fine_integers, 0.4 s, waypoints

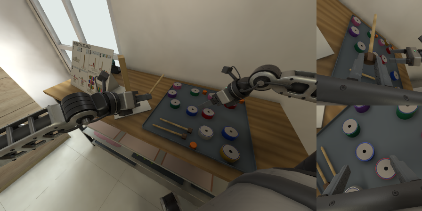R 369 -386 98, 53 19 -82, 23 -97 -8, 84. L 433 -113 169, 36 -87 -35, -72 -49 49, 22. Base. Head -23 42. Camera 117 -33 415, 69 -29 -67, -39 -92 0
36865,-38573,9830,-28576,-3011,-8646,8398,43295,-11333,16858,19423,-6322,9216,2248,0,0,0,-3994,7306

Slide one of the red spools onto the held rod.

35721,-42230,5552,-27989,-5155,-10204,8398,43293,-11332,16867,19423,-6314,9232,0,-11,-2,3,-3996,7306
